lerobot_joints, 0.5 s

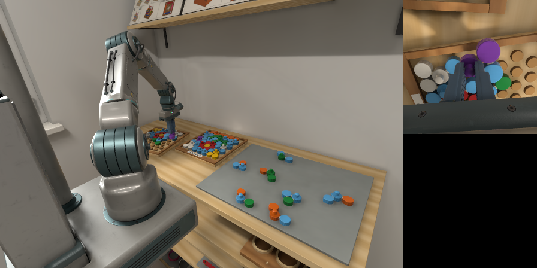R joints -54 50 -19 84 20 50 109, 500 395 85, -1 0 -100, -99 -16 1, 13. Torso joints 540. Base. Camera -123 -471 524, 63 66 -41, 69 -72 -9
{"j1.pos": -54.0, "j2.pos": 49.6, "j3.pos": -19.3, "j4.pos": 84.3, "j5.pos": 19.7, "j6.pos": 49.7, "j7.pos": 108.9, "grip.pos": 11, "t1.pos": 540.4, "forward.pos": 0.0, "left.pos": 0.0, "turn_left.pos": 0.0}

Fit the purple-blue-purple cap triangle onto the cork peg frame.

{"j1.pos": -56.4, "j2.pos": 53.2, "j3.pos": -20.0, "j4.pos": 79.2, "j5.pos": 21.0, "j6.pos": 51.4, "j7.pos": 115.6, "grip.pos": 0, "t1.pos": 540.4, "forward.pos": 0.0, "left.pos": 0.0, "turn_left.pos": 0.0}
